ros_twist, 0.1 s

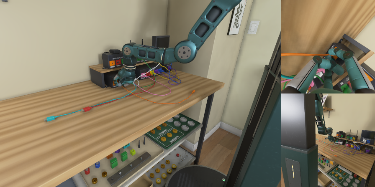R 611 -38 33, 64 -27 -72, 66 -28 70, 16, tips 0 30 107, 9 5 151, -8 5 151. Base. Camera 136 683 370, 38 -82 -42, -90 -43 1

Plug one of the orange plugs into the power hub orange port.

twist: {linear: {x: 0.000, y: 0.000, z: 0.000}, angular: {x: 0.00, y: 0.00, z: 0.00}}
gripper: {position: 0.017}
thumb: {thumb_x: 0.000, thumb_y: 0.000, thumb_z: 0.000}
index: {index_x: 0.000, index_y: 0.000, index_z: 0.000}
middle: {middle_x: 0.000, middle_y: 0.000, middle_z: 0.000}
cmd_vel: {linear: {x: 0.000, y: 0.000}, angular: {z: 0.00}}
